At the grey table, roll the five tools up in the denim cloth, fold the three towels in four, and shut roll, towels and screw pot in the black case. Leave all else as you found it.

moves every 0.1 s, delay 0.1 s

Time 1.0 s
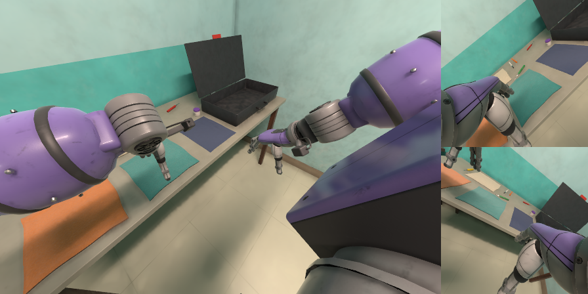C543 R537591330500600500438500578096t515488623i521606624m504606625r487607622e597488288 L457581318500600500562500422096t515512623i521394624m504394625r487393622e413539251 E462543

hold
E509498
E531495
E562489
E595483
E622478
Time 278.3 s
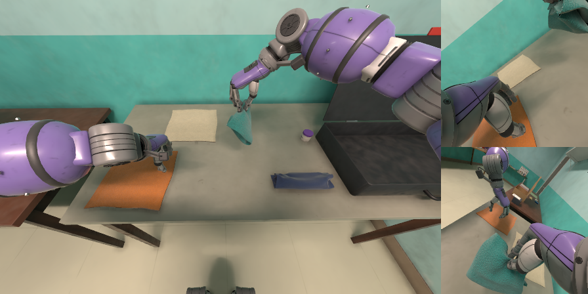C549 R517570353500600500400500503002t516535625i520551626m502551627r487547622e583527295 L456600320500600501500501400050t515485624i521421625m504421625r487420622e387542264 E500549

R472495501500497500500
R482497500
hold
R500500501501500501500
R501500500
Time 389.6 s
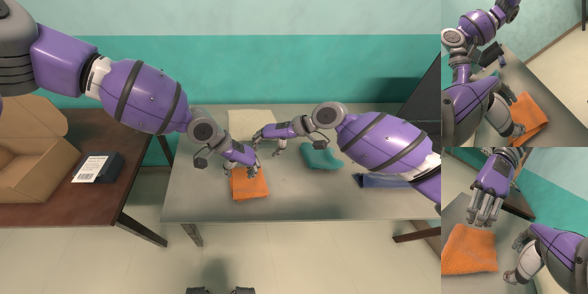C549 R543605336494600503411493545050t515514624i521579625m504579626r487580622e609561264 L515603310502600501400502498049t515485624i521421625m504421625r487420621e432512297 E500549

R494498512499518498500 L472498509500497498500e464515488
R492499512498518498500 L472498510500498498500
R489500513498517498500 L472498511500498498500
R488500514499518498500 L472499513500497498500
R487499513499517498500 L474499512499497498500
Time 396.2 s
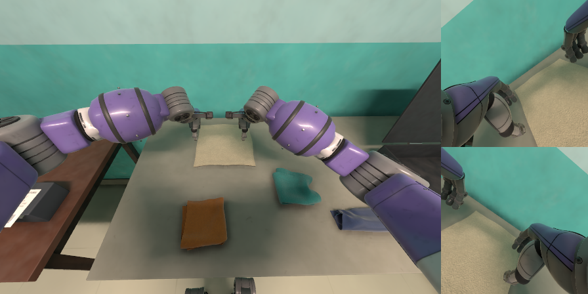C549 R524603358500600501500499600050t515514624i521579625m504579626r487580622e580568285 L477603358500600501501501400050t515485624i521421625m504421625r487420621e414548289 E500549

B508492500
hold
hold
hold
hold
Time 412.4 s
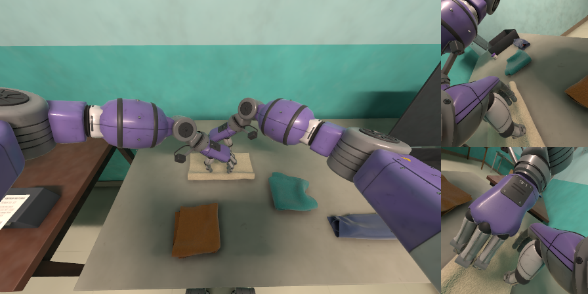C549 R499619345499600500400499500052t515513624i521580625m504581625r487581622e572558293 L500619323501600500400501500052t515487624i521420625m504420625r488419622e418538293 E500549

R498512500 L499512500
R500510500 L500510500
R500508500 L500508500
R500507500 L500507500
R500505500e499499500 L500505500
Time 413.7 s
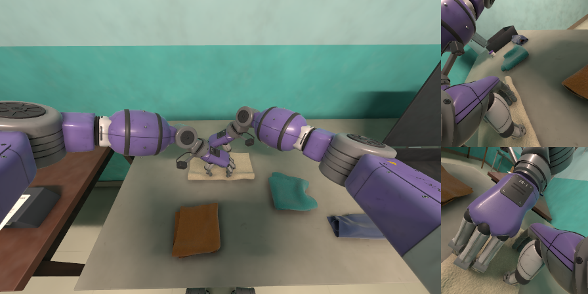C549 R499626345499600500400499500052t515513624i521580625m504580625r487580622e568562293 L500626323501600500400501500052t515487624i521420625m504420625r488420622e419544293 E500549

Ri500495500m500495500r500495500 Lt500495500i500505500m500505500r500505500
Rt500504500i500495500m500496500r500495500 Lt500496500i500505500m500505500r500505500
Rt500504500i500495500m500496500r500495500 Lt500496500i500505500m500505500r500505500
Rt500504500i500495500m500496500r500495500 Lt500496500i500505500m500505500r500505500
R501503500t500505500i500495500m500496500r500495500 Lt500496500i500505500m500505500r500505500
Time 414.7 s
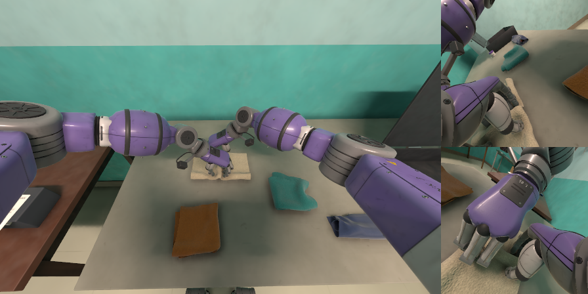C549 R498626345499600500400499500029t515522624i521567626m504567625r487564622e568562293 L500626323501600500400501499029t514478624i521434626m504435625r488436622e419544293 E500549

Rt500506500i500494500m500496501r500495500 Lt500494500i500506500m500505500r500505500
Rt500506500i500493500m500495500r500495500 Lt500494500i500506500m500505500r500505500
Rt500506500i500493500m500494500r500495500 Lt500493500i500506500m500505500r500505500
Rt500506500i500492500m500494500r500495500 Lt500492499i500507499m500505500r500506500
Rt500507500i500491499m500495500r500494500 Lt500491499i500507499m500505500r500506500
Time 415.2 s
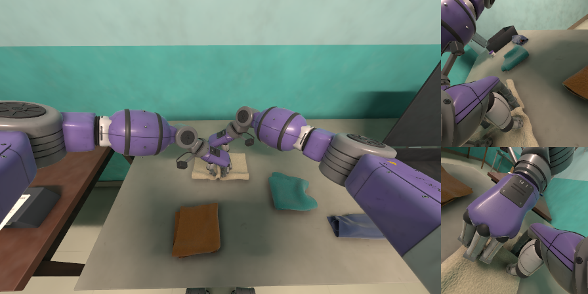C549 R498626345499600500400499500016t515528625i521559626m504560625r487556622e568562293 L500626324501600501400501499017t515474625i521441626m504442625r488443622e419544293 E500549

Rt500507499i500490498m500494499r500494500 Lt501496499i500507499m500505500r500506500
Ri500493498m500494499r500494500 Li500502499m500506499r500506499
Rt501504499i500496499m500494500 Lm500506499r500505499
Rm500494500 Lm500506499
Rm500495499 Lm500506500
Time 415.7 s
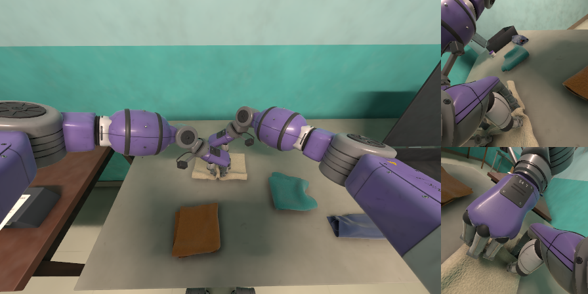C549 R498626345499600500400499500009t515530625i521554627m504554626r487548622e568562293 L500626324502600501400502500012t515473625i521444626m504448626r487451622e419544293 E500549

Rt501516496i499489496m500495497 Lt501485497i499506498m501503498
Rt502527491i498483493m501493495 Lt502474492i499512495m501505496
Rt504535486i498479491m501490494 Lt504466487i499517493m501508495
hold
hold
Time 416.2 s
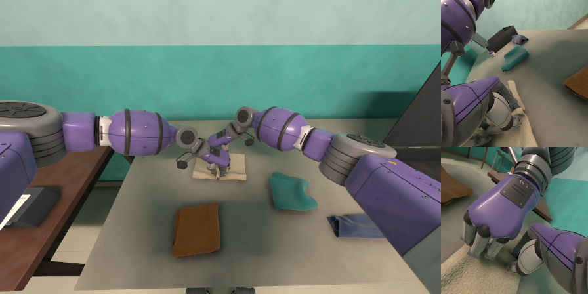C549 R498626345499600500400499500006t514532625i519552626m504552626r487547622e568562293 L500626324501600501400501500007t514469624i521446625m504448625r487451622e419544293 E500549

hold
R501504500 Lt504469487m501510495
Ri498480491 L500504498
Rt504533486
hold
R500504500 L500504499i497515493
Lm501511495
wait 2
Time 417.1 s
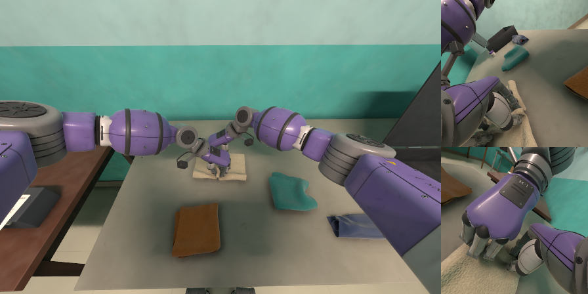C549 R498626345499600500400499500005t516532625i522551626m504552626r487547622e568562293 L500626324501600501400501499006t515469624i523447625m504449626r487451622e419544293 E500549

L500504498t504468488
L501504498
R500504500
Lt504468487i497516493
hold
Rt503534486
Lt504467487
Rm501489495 Lm500511495
hold
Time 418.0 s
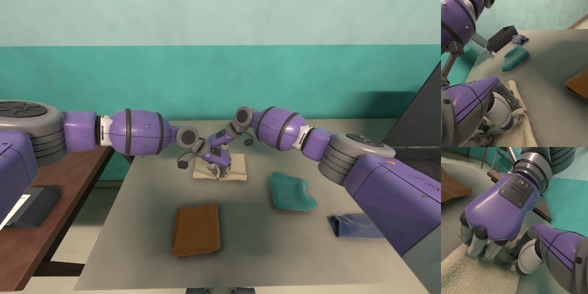C549 R498626345499600500400499500005t516532625i523551626m504552626r487547622e568562293 L501626324501600501400501499006t515469625i524448625m504449626r487451622e419544293 E500549

hold
Li495516494m503511495
hold
Lt504466487i496517493
Lm500512494
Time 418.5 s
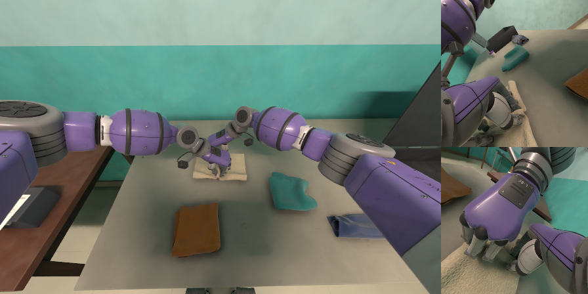C549 R498626345499600500400499500005t516532625i523551626m504552626r487547622e568562293 L501626324501600501400501499006t515470625i522448626m506450626r487451622e419544293 E500549

R501502500 L499503498i498517492
R501498500 L499499498e501495501
R501494500 L499495498
R501490501 L499491499t503465486
R500487501 L499488499
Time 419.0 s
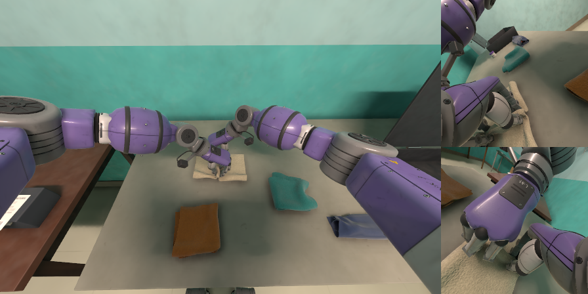C549 R498624344499600500400499500005t516532625i523552626m504552626r487547622e569561293 L501624323501600500400501500005t516470625i523449626m509449627r487451622e419542293 E500549

R500485501500500501500 L500485499
R501483501500500502500 L500484499500500502500
R501480502500500504500 L500481500500500504500
R501477502500500506500 L500478500499500506500e506476505
R501476502500500506500 L499476500499500507500
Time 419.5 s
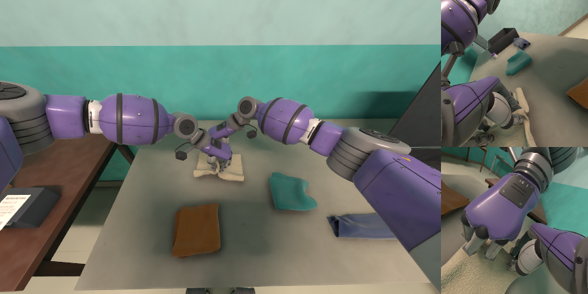C549 R498615345495600500400495500005t516532625i523552626m504552626r487547622e571558293 L500615324497600500400497500005t516470625i523449626m509449627r487451622e419536294 E500549

R500476502500500506500 L500476500500500506500
R499476503500500507500e507493500 L499478501500500506500
R499479503500500508500 L498481501500500508500
R499482503500500511500 L498483501500500511500
R498486502500500513500 L497485501500500513500
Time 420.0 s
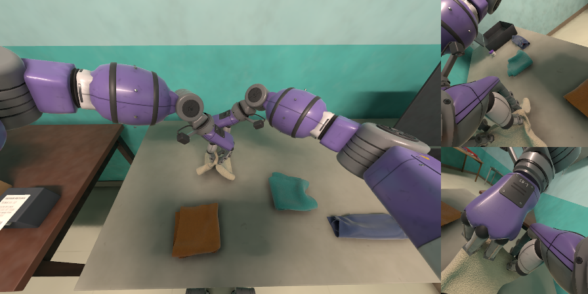C549 R497603345482598500402482500005t516533625i523552626m504552627r487547622e576556293 L499603324484599500401484500005t516470626i523450625m508450626r487451622e422524295 E500549

R496487503500500513500i496479490 L495486502500500513500
R494488503500500513500 L493488502500500513500e519479503
R493489503500500514500 L493490501499500514500e519480502
R494491503500500514500 L494491501500500514500
R495493502500500514500 L495493501500500514500
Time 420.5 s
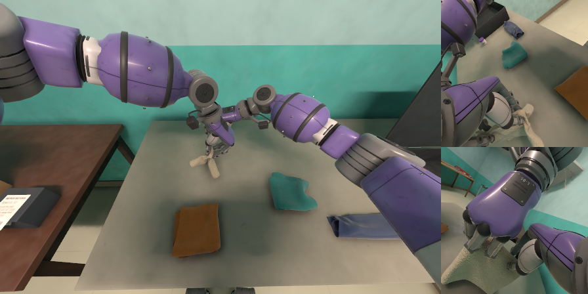C549 R493596346459591499409459500005t516534625i522554627m504553627r487547622e577561290 L495596325460592500408460500005t515470626i523450625m508450626r487451622e431514297 E500549

R495494502500501513500 L496494501500500513500
R496495502500501514500 L496496500500500513500
R496497502500500514500 L496496500500500513500
R496498501500500514500 L496497500500500514500e520501504
R496498501501500513500 L497498500500500514500e518506505
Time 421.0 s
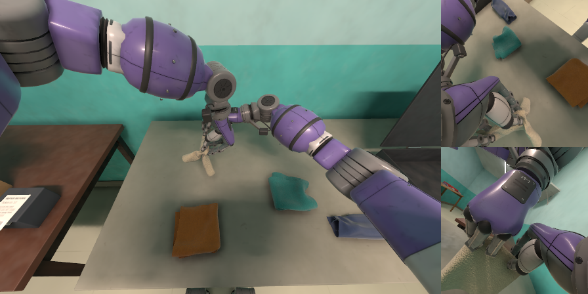C549 R489593347437578499422437500005t516534625i522554627m504554627r487547622e574568287 L492593326439579500421439500005t515471626i523451625m508451626r487451622e441509298 E500549

R497499502500500513500e495508497 L498500500500500513500e516509504
R498500502500500511500e492509497 L498500500500500511500
R499500501 Le508505502
R499501500500501502500
R500499501
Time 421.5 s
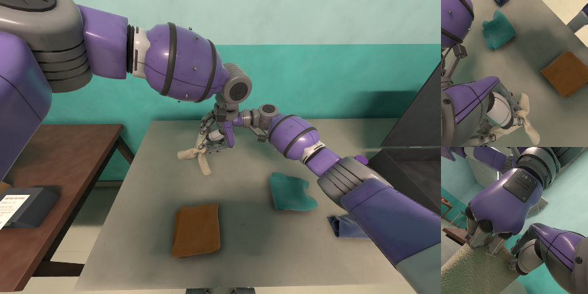C549 R487592347425567499433425500005t516535625i522555627m504554628r487547622e571573285 L490592326427568500432427500004t515471626i523451625m508451625r487451622e448512300 E500549

hold
hold
hold
hold
hold
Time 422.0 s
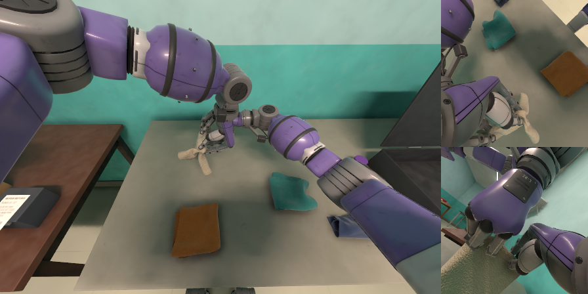C549 R487592347425566500434425500005t516535625i522555627m504554628r487547622e571574285 L490592326427568500432427500004t515471626i523451625m508451625r487451622e448512300 E500549

R502507501 L503507500e501509502
R505514502 L505514501e502518504
R507516502 L507517501e505519504
R508514502 L508514500
R509510501 L510510500
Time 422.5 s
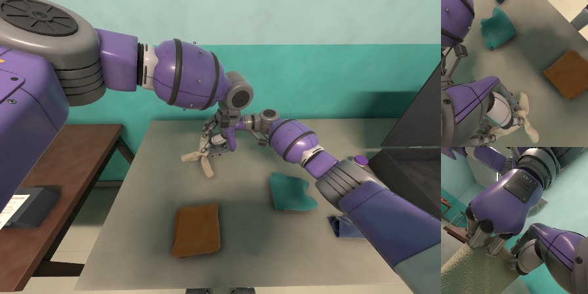C549 R490597347425566500434425500005t516535625i522555627m504554628r487547622e570575284 L492597326426568500432426500004t515471626i523451625m508451625r487451622e449517301 E500549

R510508501 L511509500
R513506502 L513506500
R514505502 L514505500500500500500
R516503501 L516504500
R516502501 L517503500
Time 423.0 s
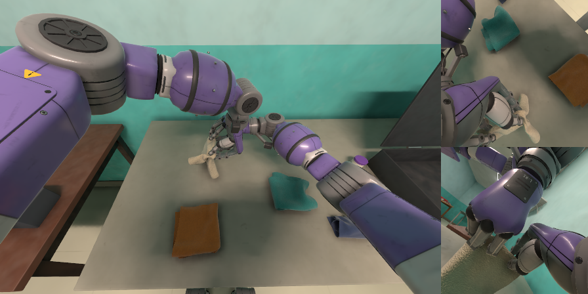C549 R496601348425566500434425500005t516535625i522555627m504554628r487547622e571576284 L498600327426568500432426500004t515471626i523451625m508451625r487451622e455521302 E500549

R517503501 L518503500
R518503501 L518503500
R517503501 L517503500e511513499
R516503501500499499500 L516504499500500499500e509518500
R514505501500499497500 L514506499500500497500e505517500
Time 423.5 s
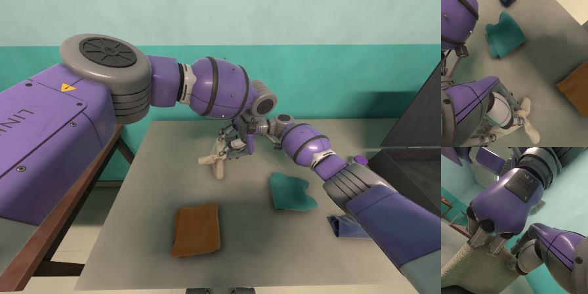C549 R504602348425566500434425500005t516535625i522555627m504554628r487547622e574575283 L507602327426568500432426500004t515471626i523451625m508451625r487451622e463526301 E500549

R514506502500500496500 L514507500500500496500e502517499
R514507501500500496500 L514508500500500495500e502518499
R514508501500500495500 L514509500500500495500e502519499
R513509501500500495500 L513509500501500495500e502519499
R512509501500500495500 L512510500501500495500e502519498
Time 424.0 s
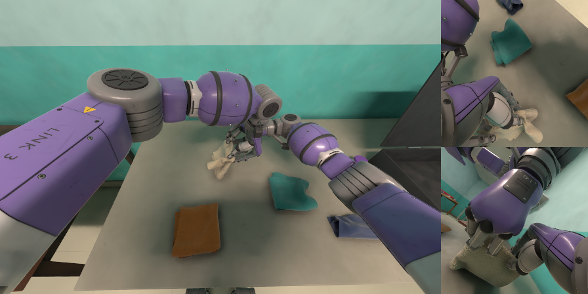C549 R512606348430572499428430500005t516535625i522555627m504554628r487547622e577574283 L515606327432573500427432500004t515471626i523451625m508451625r487451622e465535301 E500549

R512509501501500495500 L512510500500500495500e502519497
R512509501501500495500 L512510499500500495500e502519497
R512510501500500494500 L512510499500500494500e500518497
R512509501500500492500 L512511500500501492500e498515497
R512510501500500492500 L511512500500501492500
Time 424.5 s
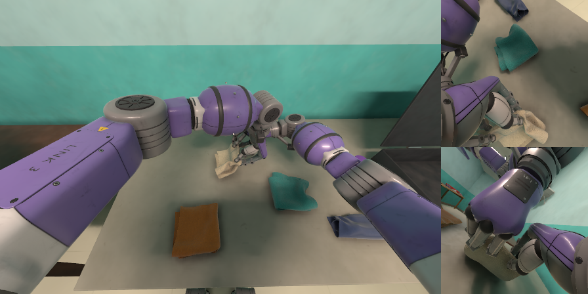C549 R518611348437578500422437500005t516534625i522554627m504554627r487547622e579572283 L521611327439579500421439500004t515471626i523451625m508451626r487451622e466545300 E500549

R512511501500500492500 L511512500500500492500
R511511501500500492500 L511511499500500492500
R510510501500500492500 L510511499500500491500
R509509501500500492500 L509510500500500491500
R509508501500500492500 L508509500500500492500
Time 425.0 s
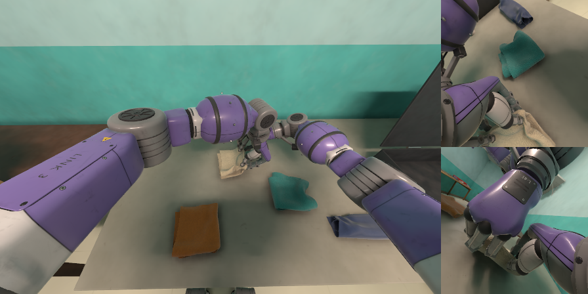C549 R524618348449586499414449500005t516534625i522554627m504553627r487547622e580571283 L527617327451587500413451500004t515470626i523450625m508451626r487451622e465550299 E500549

R509507501501500492500 L508509499500500493500
R508507501501500493500 L508508499501500493500
R507506501500501493500 L507507500501499493500
R507506501500501493500 L506507500500500493500
R506506501500500493500e504494502 L506507499500500492500
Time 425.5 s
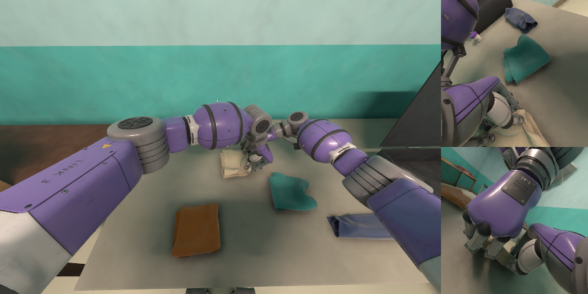C549 R529622348461592500408461500005t516533625i522553626m504553627r487547622e582569283 L531621327462593500407462499004t515470626i523450625m508450626r487451622e463555298 E500549

R505505501500500493500 L505506499500500493500
R504502501 L503503500500500495500
L501501500
hold
hold
